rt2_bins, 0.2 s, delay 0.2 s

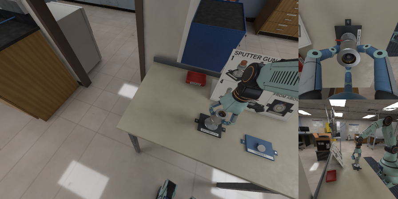R 434 108 124, 0 0 -100, -94 34 0, 48, tips 0 -32 145, 29 16 146, -27 16 145. Base. Camera 34 249 638, 47 30 -83, 54 -84 0

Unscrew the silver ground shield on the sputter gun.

0 128 129 128 128 128 115 166 128 112 133 147 140 136 108 138 136 128 128 128
